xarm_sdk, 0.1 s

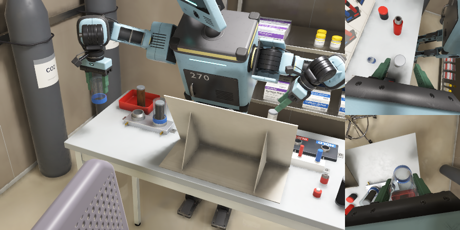R 585 -295 1073, 0 -1 -100, 0 -100 1, 56. L 302 344 1011, 0 -57 -82, -100 0 1, 64. Base. Camera 1594 436 1693, -79 -33 -52, -40 92 2
right.set_servo_cartesian([584.8, -295.2, 1073.3, 179.6, 0.0, 0.0])
right.set_gripper_position(429)
left.set_servo_cartesian([301.7, 344.0, 1011.4, 179.6, -35.0, -89.5])
left.set_gripper_position(492)
base.move(0.0, 0.0, 0.0)

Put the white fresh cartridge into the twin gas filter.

right.set_servo_cartesian([584.6, -295.1, 1073.6, 179.6, 0.0, 0.0])
right.set_gripper_position(353)
left.set_servo_cartesian([307.2, 344.7, 1001.9, 179.5, -34.9, -89.5])
base.move(-0.1, 0.2, 0.0)
